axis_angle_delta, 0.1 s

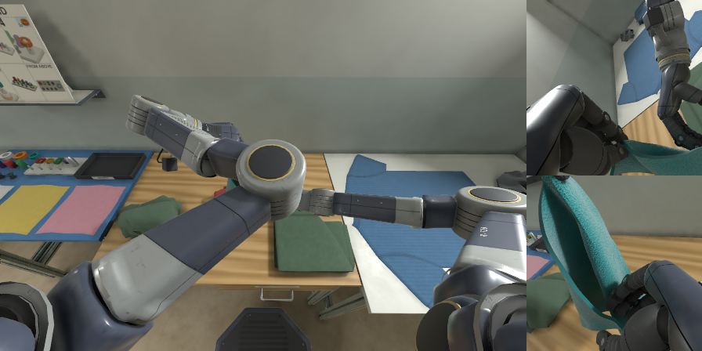R 454 40 353, -20 79 -57, 97 25 0, 25, tips 15 27 124, 21 66 126, 4 67 125, -12 67 122, -28 69 109. L 509 76 509, 29 -23 -93, -8 96 -26, 0, tips 16 -40 124, 22 -50 126, 2 -47 125, -13 -47 122, -28 -49 109. Base. Head 0 49. Camera 113 -1 886, 66 0 -75, 0 -100 0

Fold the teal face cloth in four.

right position: 0.1 0.0 -0.8; rotation: -0.93 -0.16 -0.33 0.1; gripper: 2.5; thumb: 0.0 0.0 0.0; index: 0.0 0.0 0.0; middle: 0.0 0.0 0.0; ring: 0.0 0.0 0.0; little: 0.0 0.0 0.0
left position: 0.0 0.0 0.0; thumb: 0.4 -3.5 -2.0; index: -0.3 2.3 -1.1; middle: 0.3 1.0 -0.6; ring: 0.0 -0.1 0.0; little: 0.0 -0.1 0.0
base: 0.0 0.0 0.0
head: -0.1 0.0
